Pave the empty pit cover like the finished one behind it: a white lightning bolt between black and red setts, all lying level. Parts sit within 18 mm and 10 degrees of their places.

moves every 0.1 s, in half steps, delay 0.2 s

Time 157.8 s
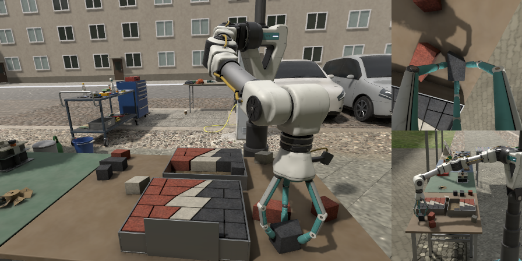C516 R548590350500600500471500404053t500467700i528516699m471516699e518488430

Rt500518496i480488494m520489494
Rt500525493i471483490m529484490
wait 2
R500490504i473482490
R500484504t500521494
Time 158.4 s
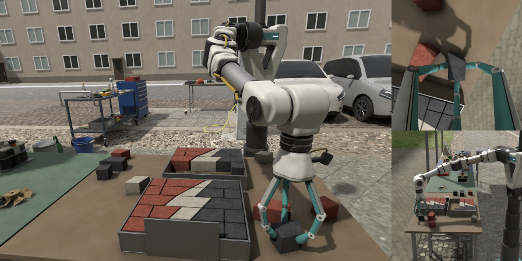C516 R547590350500600500471500404046t500470699i525516699m475515699e518489430

R500472504
R502454504
R503426506500502500500
R501402508500506500500
R496402518500518500500
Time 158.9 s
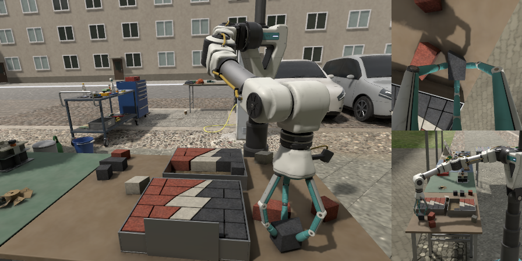C516 R547588350500600500471500404046t500470698i525516699m476515699e517487430

R491416533500536500500
R485446554500562500500e429464516
R478470572500586500500e418472525
R474486587500604500500e411478534
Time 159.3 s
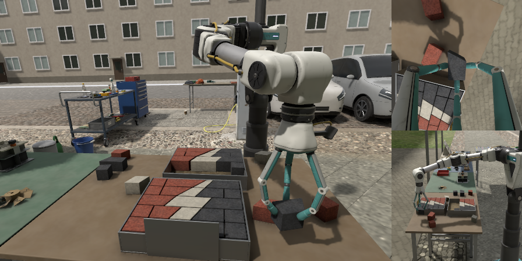C516 R547574351500600500464500407046t500470698i525516699m476515699e509479431

R470492595502614498500i473481489e409484540
R471494599502620498500
R469494601502624498500
R471494601500624500500
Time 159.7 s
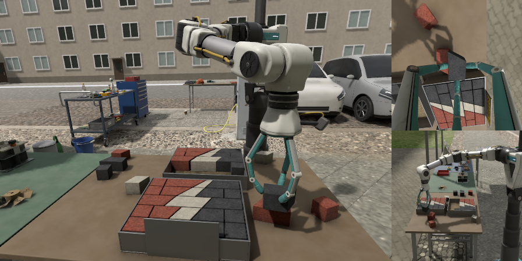C516 R542571365500600499418499442046t500470698i525516699m476515699e491474437

R471494599500624500500
R471494599500624500500
R469494599502624498500
R469494599502624498500
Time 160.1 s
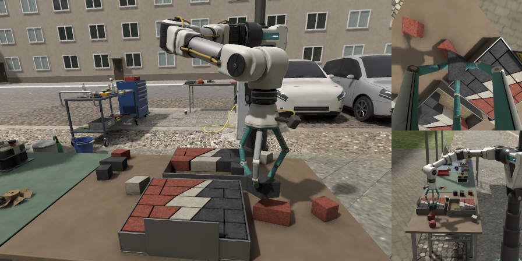C516 R537571380500600499400500506046t500470698i525516699m476515699e479472445

R469494599502624500500e439492556
R471496599500624500500e441488557
R471496599500624500500
R471496599500624500500
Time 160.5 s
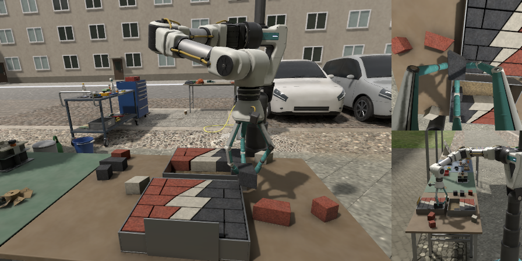C516 R532571393500600500420500560046t500470698i525516699m476515699e470472452

R469494599502624500500i473480489
R469496599502624500500
R470498597502622500500
R472502593500616500500
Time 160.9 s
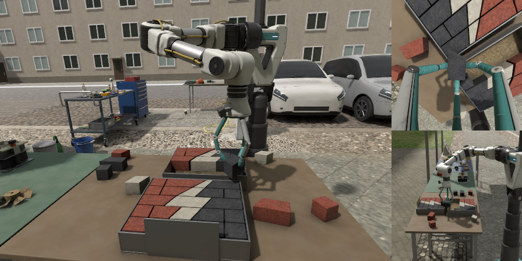C516 R527571411500600500484500599046t500470698i526516699m476515699e459470465

R475504583500602500500
R482504564500580500500
R488502545502556500500
R494500527502532500500
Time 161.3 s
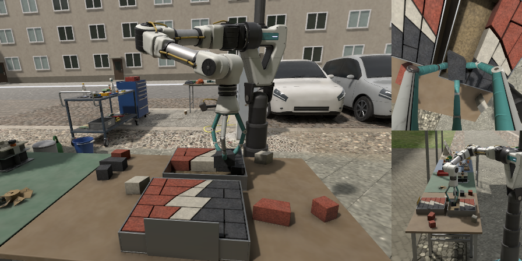C516 R522572424500600499543501590046t500470698i526516699m476514699e453470474

hold
hold
hold
hold
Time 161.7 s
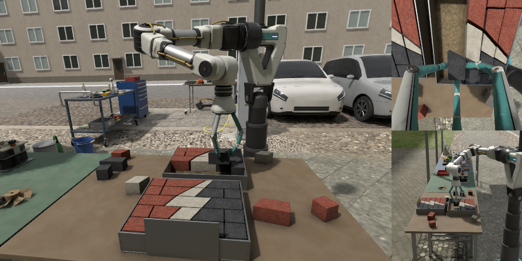C516 R521573429500600500560500580046t500470698i526516699m476514699e452470476

R504502504
R504510504
R504522504
R504532504
R504538504
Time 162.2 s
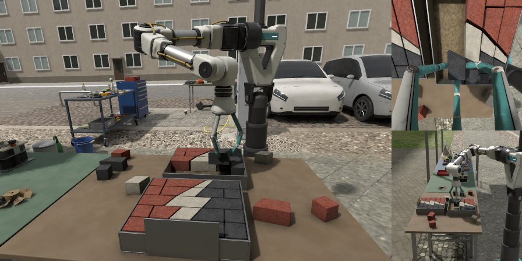C516 R521574429500600500560500580046t500470698i526516699m476514699e453470476

R505538506498500502500
R507532509
R509522511e503498492
R507512509e500498498
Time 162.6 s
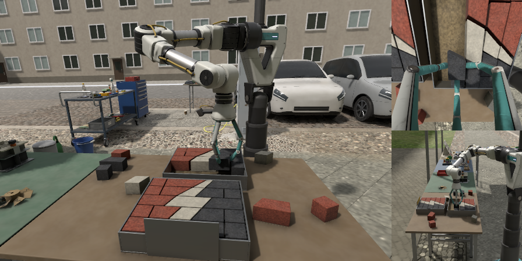C516 R521580429500600500560500580046t500470698i526516699m476514699e454472473

Re502498498
hold
hold
hold
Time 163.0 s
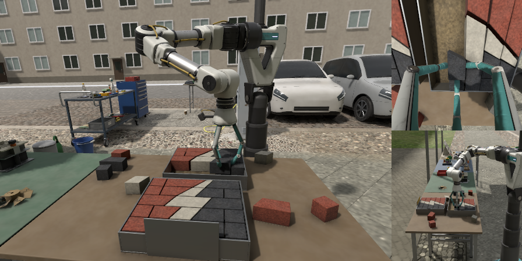C516 R522583430499600500560501580046t500470699i526515699m476514699e455472472

R502498504t500516496i480485493m519489493
Rt500505499i493495498m507496498
Rt500499500i501500500m499500500
Ri501501500m499501500
R502492504t500499500i502501500m498502500
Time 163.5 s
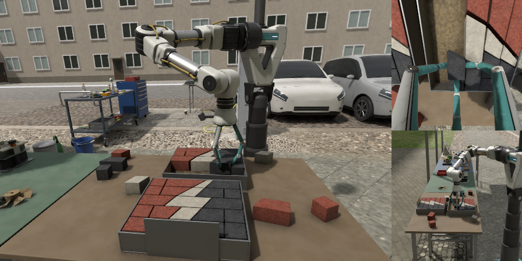C516 R522583430499600500560500580047t500468699i526515699m476514699e455472472

R502484502t500498500i503502500m497502500
R511474493500498500500t500494500i506503500m493504500
R524470482500494500500t500490501i509505501m489506501
R551474459500490500500t500493501
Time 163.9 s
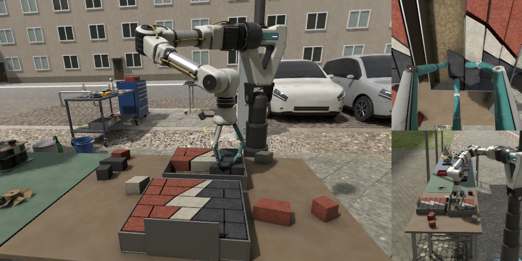C516 R522582430499600500560500580052t500466699i528516699m474516699e454472472

R577482437500484500500t500496500
R603490415500480500500t500499500
R622494399500474500500m499500500e598514387
R631496392500472500500e612514386
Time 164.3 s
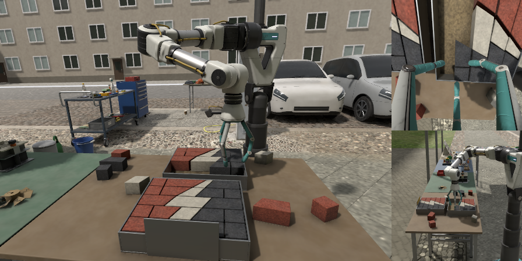C516 R532578421500600500553500585071t500458699i536521700m464521700e461473462

R637496388498472500500e625516391
R637496388498472500500e628516402
R637498388498472500500e635518412
R635500388498472498500e642522421
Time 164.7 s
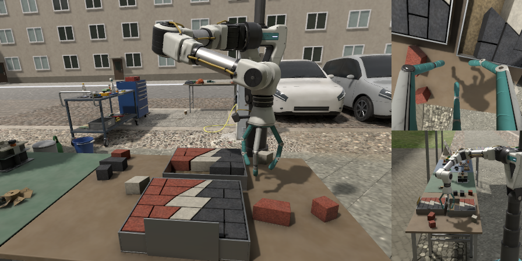C516 R550578406499600501542500591072t500457700i536521700m464521700e475475448

R633504388498472498500e645526433
R625512397498474498500e644528445
R612520408498476500500
R586518430498482500500
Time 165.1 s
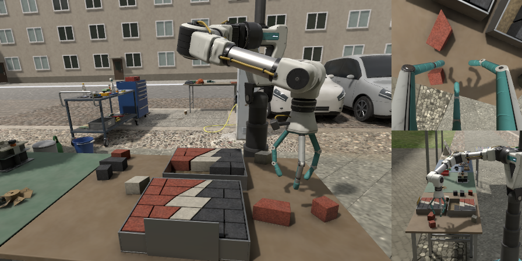C516 R574579385500600501526499597072t500457700i536521700m464521700e504479432

R560514453498488500500
R532508475
hold
R504500498498498498500
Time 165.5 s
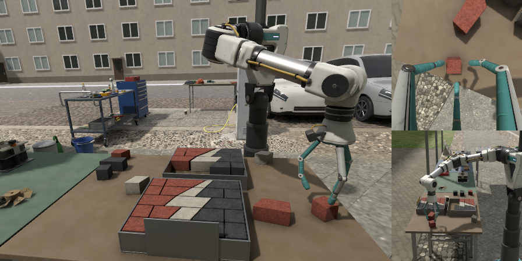C516 R585582375499600501517499598072t500457700i536521700m464521700e520482429

hold
hold
hold
R500516502t500505500i495498500m505497500
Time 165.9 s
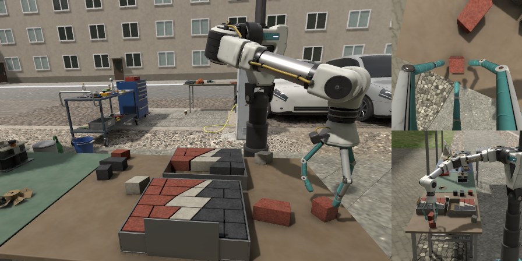C516 R586583375500600500516500599072t500457700i536521700m464521700e520482429

R500532502498502500500
R500540502t500505500i496497500
R500534502t500505500i496497500m505497500
R500520502t500505500i496497500m505497500
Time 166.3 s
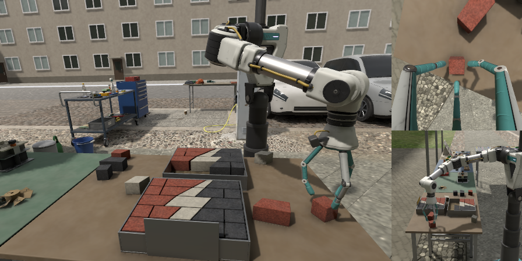C516 R586587375500600500517500599062t500462700i532519700m468518700e521484429

R500510504500500500500t500505500i495498500m505497500
Rt500505500i495497500m505497500
Rt500505500i495497500m505497500
Rt500500499i500500499m505497500
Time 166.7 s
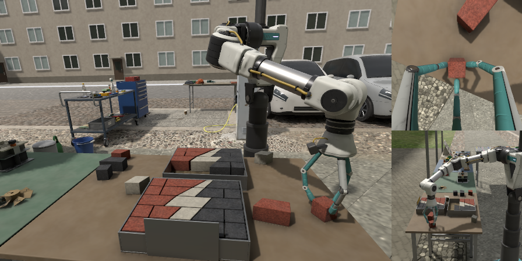C516 R585590375500600500517500599051t500468700i528517700m474515700e521486429

Rm505497500
Rm505497500
Rt500499500m505497499
Rt500501500i498498500
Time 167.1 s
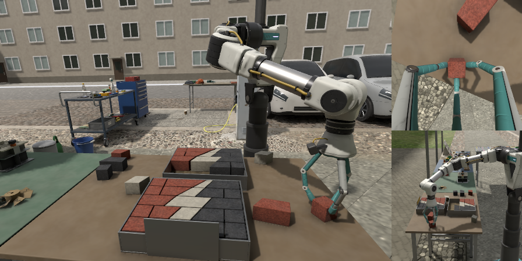C516 R586590375500600500517500599046t500467699i528517699m480511700e521486429

Rt500508499i490494498m511494496
Rt500514497i482490496m517490494
Rt500515496i481489494m520489492
Rm519489493
Ri482488495
hold
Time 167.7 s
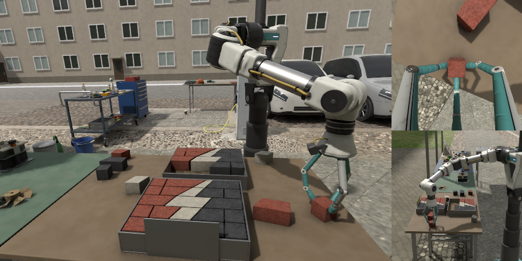C516 R586590375500600500517500599041t500469698i526516699m482510699e521486429

Ri483488495m518490493
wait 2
R502492502
R502484502
R502472502
R502456504
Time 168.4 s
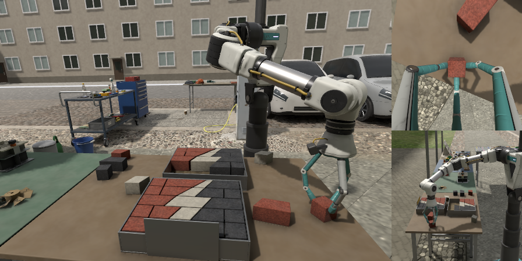C516 R586590375500600500517500599041t500469698i526516699m483510699e521486429

R501430506
R495408508
R477404516500502500500
R452420528500506500500i482487494m517491494
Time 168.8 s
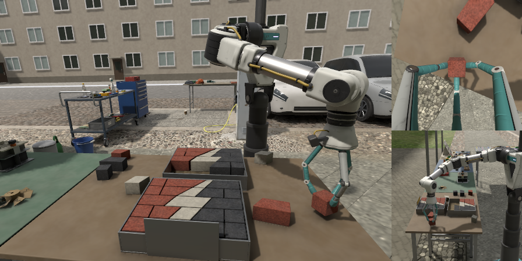C516 R586583375500600500517500598041t500470698i526516699m483510699e520483429

R418448549500510500500
R385470566500514500500
R361486581500518500500
R347492588502520502500
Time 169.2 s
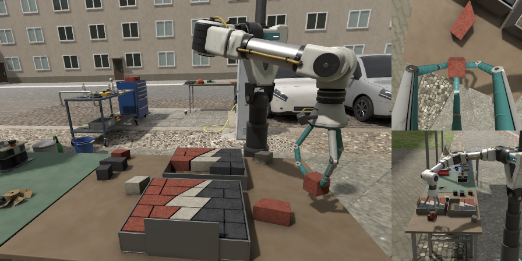C516 R575571380500600499522501598041t500469698i526515699m483510699e504475432

R342496592502520502500e351482585
R340496593502520502500e356480597
R340496595502520500500e359482611
R340496593502522500500e368482620
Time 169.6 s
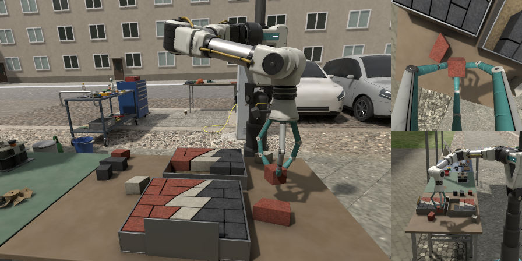C516 R553571392500600499531501595041t500469698i526515699m483510699e486474440

R340496595502522500500
R340496593500522502500
R342494592500520502500
R340496595500520502500
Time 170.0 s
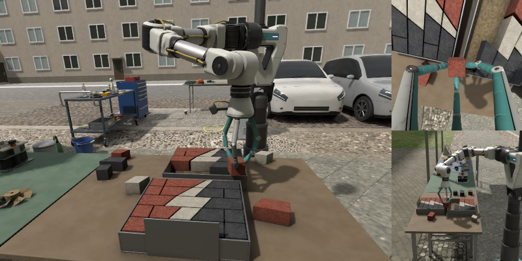C516 R524571408500600499543500590041t500469698i526515699m483510699e460470464

R340496593502520500500
R342500592502520500500
R353502585502520500500
R368504578500518502500
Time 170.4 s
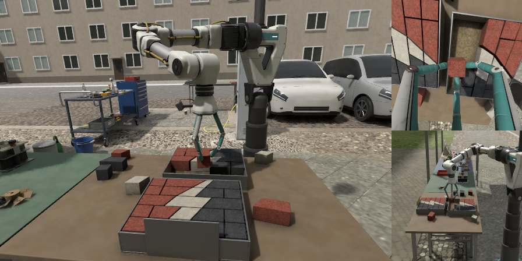C516 R498571422500600500553500585041t500469698i526515699m483510699e446467489

R399504559500514502500
R429502542
R462500523
R483498514500502502500
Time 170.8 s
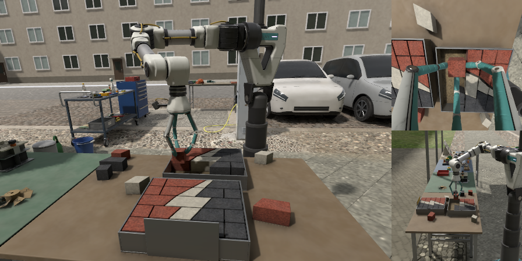C516 R481572432500600500559500581041t500469698i526515699m483510699e442465503

R497496506
hold
hold
Ri482487494m516492495
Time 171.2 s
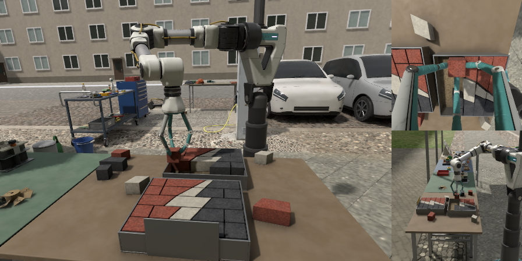C516 R477572434500600500560501580041t500469698i526515699m483510699e441464508

hold
R502496502
R504496500
hold
hold
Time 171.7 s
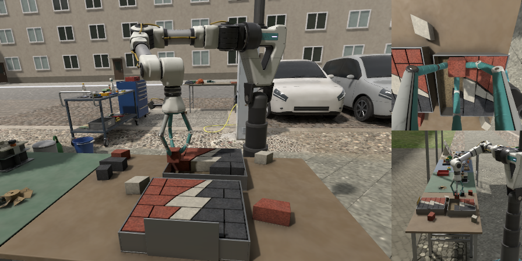C516 R477572434499600500560501580041t500469698i526515699m483510699e441464508

hold
hold
R506504501
R510512499
R508524499
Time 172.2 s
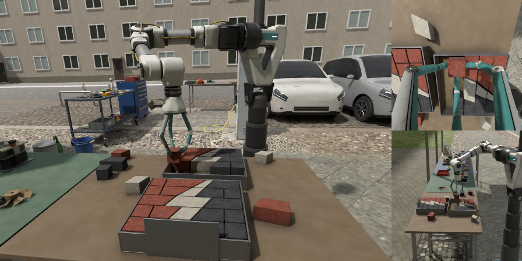C516 R478573434499600500560501580041t500469698i526515699m483510699e442464507

R506532501
R502538504
R501540508500500498500
R497534512
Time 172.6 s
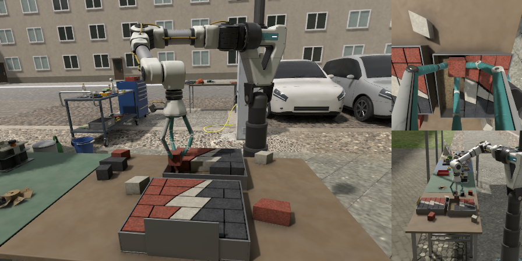C516 R479577433499600500560501580041t500469698i526515699m483510699e442464504

R497524514
R499514514
hold
hold
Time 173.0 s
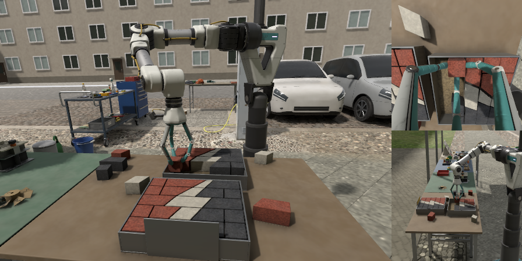C516 R478583435500600500561500580041t500469698i526515699m483510699e442465503

hold
R500498502
hold
hold
